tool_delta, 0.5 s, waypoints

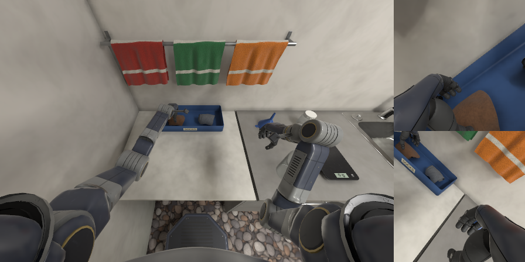R 304 494 325, 0 100 0, -14 0 99, 43, tips 15 18 124, 21 75 125, 4 76 125, -13 76 122, -28 78 109. L -143 640 634, 0 98 19, 0 19 -98, 70, tips 15 -4 124, 21 -89 125, 4 -89 125, -12 -90 122, -27 -88 109. Base. Head 0 52. Camera 984, 0 79 61, 100 0 0

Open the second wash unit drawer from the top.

R500500500500500500499t500500500r500500500l500500500 L490504455499500500499t500500500i500500500m500500500r500500500l499497499
